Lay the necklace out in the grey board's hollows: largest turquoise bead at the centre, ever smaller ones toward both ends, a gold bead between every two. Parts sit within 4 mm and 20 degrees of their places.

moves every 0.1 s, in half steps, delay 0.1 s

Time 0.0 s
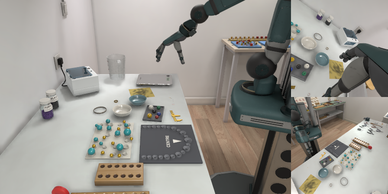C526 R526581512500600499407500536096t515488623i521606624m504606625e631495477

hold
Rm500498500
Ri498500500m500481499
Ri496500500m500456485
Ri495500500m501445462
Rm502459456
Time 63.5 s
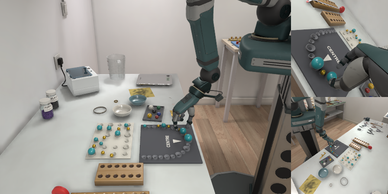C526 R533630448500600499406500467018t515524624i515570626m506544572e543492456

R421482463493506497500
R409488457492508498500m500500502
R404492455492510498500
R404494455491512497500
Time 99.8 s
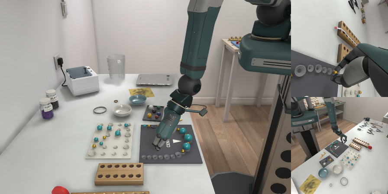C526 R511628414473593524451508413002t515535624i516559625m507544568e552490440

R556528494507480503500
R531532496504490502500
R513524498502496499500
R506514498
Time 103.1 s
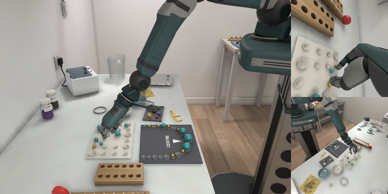C526 R460627433472591532435506425012t515528624i515566625m507544574e539504456

R462504515499504503500
R481502508
R494500502
hold
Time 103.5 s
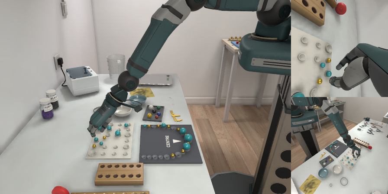C526 R451628436472591532432505427012t515528624i515566625m507544574e537510459

hold
R493508504500502500500
R487516506
R488528503
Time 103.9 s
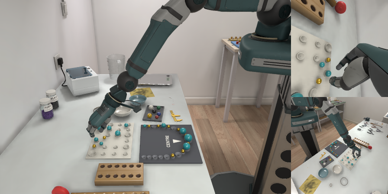C526 R450629437473591532432505427012t515528624i515566625m507544574e536511459

R492534503
R498528501
R500516500
R500506500
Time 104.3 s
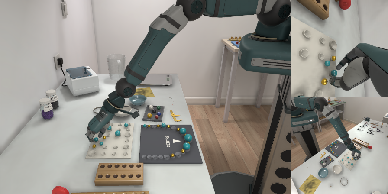C526 R448635437473590533432506427012t515528624i515566625m507544574e535517459

hold
hold
Rt500504500i500495500
hold
Rt499504500i500495500
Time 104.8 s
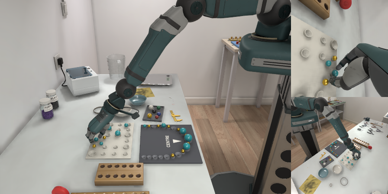C526 R448636437472590533432505427009t515530624i515564626m507544574e535518459

Rt500504500i501495500
Ri500499500
Rt500501500i500497499
Rt501504499i501494498m500500498
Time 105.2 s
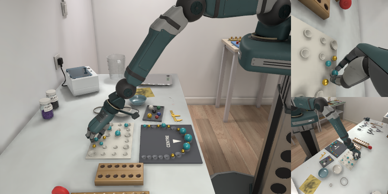C526 R448636437472590533432505427005t515532625i515561626m507544574e535518459

Rm500500497
R500496500t500506498i501494498m500500497
R501486502m500500497
R513474506m500500497
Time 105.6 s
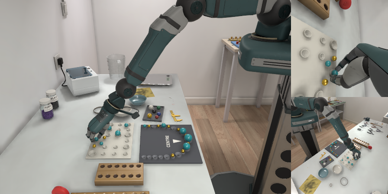C526 R448635437473590533432505427005t515532624i516560625m507544571e535518459

R532466512m500500497
R555468522503498498500
R577476531505496497500t501505499m500500498
R591484536506496498500
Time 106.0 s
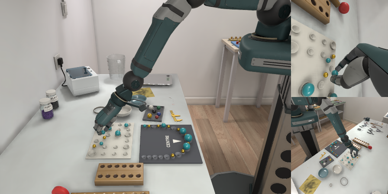C526 R457629441472590534432507427005t515532624i516560625m507544568e537507460

R597492539506494498500
R597496539508494497500
R597500539507494496500
R597502539507496496500
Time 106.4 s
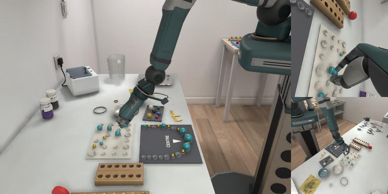C526 R478627449472589537435511424005t515532624i516560625m507544567e540494461

R597506539507496496500
R592510538507496496500
R582518535505496497500
R561524527503498498500
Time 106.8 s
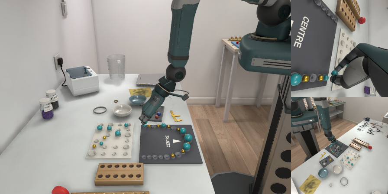C526 R499628457473587540438516423005t515532624i516560625m507544567e542489463

R534530516502500499500
R514528507
R502520503
R501510502
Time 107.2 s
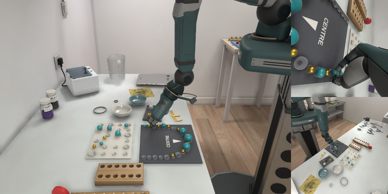C526 R506634460473587541439517423005t515532624i516560625m507544567e540493464

hold
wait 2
Rt500503499i500498499
Rt500499500i500499500
Rt500498500i500502500
